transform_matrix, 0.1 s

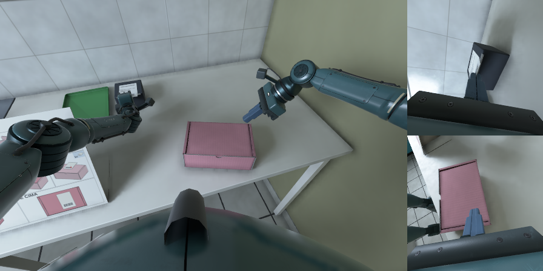R 551 -180 958, 6 60 -80, 99 -11 0, 0. L 761 269 903, 93 28 -23, -22 -7 -97, 0. Base. Head -4 49. Camera 106 -5 1397, 65 -4 -76, -6 -100 0
right matrix: 0.088 0.994 0.065 0.551 0.794 -0.109 0.599 -0.180 0.602 -0.001 -0.798 0.958; gripper: 0.000
left matrix: 0.287 -0.218 0.933 0.761 -0.958 -0.068 0.279 0.269 0.002 -0.973 -0.229 0.903; gripper: 0.000
base: 0.000 0.000 0.000
head: -0.064 0.860

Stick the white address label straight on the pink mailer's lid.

right matrix: 0.088 0.994 0.064 0.552 0.794 -0.109 0.598 -0.180 0.602 -0.002 -0.799 0.957
left matrix: 0.289 -0.231 0.929 0.760 -0.957 -0.084 0.277 0.269 0.015 -0.969 -0.245 0.912
head: -0.064 0.858
